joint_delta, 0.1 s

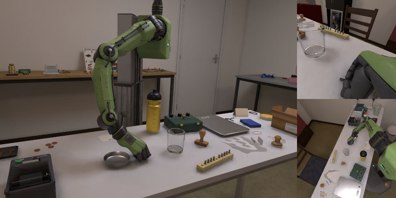R joints -50 57 60 38 91, 155 -538 736, 16 43 -89, 93 -38 -1, 0, tips 18 37 106, 19 54 107, 6 44 70, -10 40 61. Torso joints 737. Base. Camera 403 -1352 1196, -27 93 -24, 96 28 4

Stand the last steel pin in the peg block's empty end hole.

R499501499505502500t500502499i500497499m500500497r500500497 B500500500
